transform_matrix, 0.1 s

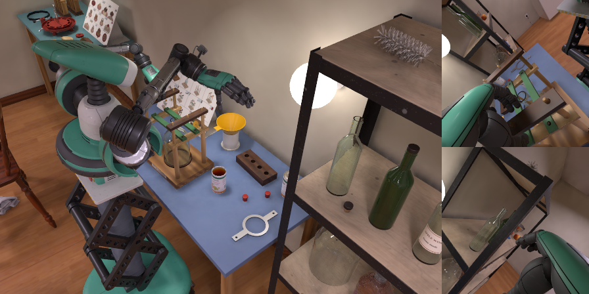R 316 -357 1379, 22 -43 -88, 40 -78 48, 96, tips 15 -12 123, 21 106 124, 4 106 125, -13 107 122, -28 104 102. L 346 236 1081, 10 -3 -99, -9 99 -4, 45, tips 15 -17 124, 24 -77 125, 7 -77 125, -10 -40 64, -22 -40 56. Base. Camera -300 -1093 2045, 46 60 -66, 80 -60 1
right matrix: 0.892 0.396 0.218 0.316 0.452 -0.782 -0.430 -0.357 0.000 0.482 -0.876 1.379; gripper: 0.096; thumb: 0.015 -0.012 0.123; index: 0.021 0.106 0.124; middle: 0.004 0.106 0.125; ring: -0.013 0.107 0.122; little: -0.028 0.104 0.102
left matrix: -0.990 -0.092 0.103 0.346 -0.096 0.995 -0.034 0.236 -0.100 -0.044 -0.994 1.081; gripper: 0.045; thumb: 0.015 -0.017 0.124; index: 0.024 -0.077 0.125; middle: 0.007 -0.077 0.125; ring: -0.010 -0.040 0.064; little: -0.022 -0.040 0.056
base: 0.000 0.000 0.000

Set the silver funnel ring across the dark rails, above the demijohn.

right matrix: 0.892 0.396 0.218 0.316 0.452 -0.782 -0.429 -0.358 0.000 0.482 -0.876 1.379
left matrix: -0.990 -0.100 0.104 0.344 -0.104 0.994 -0.034 0.243 -0.100 -0.044 -0.994 1.110; ring: -0.010 -0.040 0.066; little: -0.022 -0.040 0.058
